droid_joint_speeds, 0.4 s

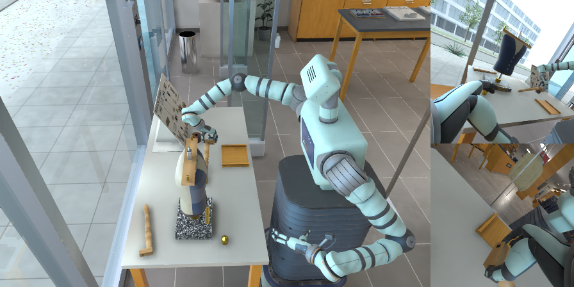R joints 97 51 -118 61 -84 112 -20, 503 -326 90, 1 0 -100, -100 3 -1, 31, tips 13 8 104, 13 68 105, 5 37 54. L joints -37 21 34 133 139 -87 27, 214 277 152, -3 -94 -34, -100 3 1, 81, tips 12 25 95, 18 -103 95, 3 -104 96. Torso joints 206. Base. Camera 504 955 1142, -2 -77 -64, -100 3 -1

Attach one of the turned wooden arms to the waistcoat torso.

[0.41, 0.20, -0.09, 0.22, -0.09, 0.36, -0.12, 0.79, 0.000, 0.000, 0.000, 0.000, 0.000, 0.000, 0.000, 0.000, 0.000, 0.00, 0.00, 0.00, 0.00, 0.00, 0.00, 0.00, 0.00, 0.000, 0.000, 0.000, 0.000, 0.000, 0.000, 0.000, 0.000, 0.000, 0.000, 0.000, 0.000, 0.000]
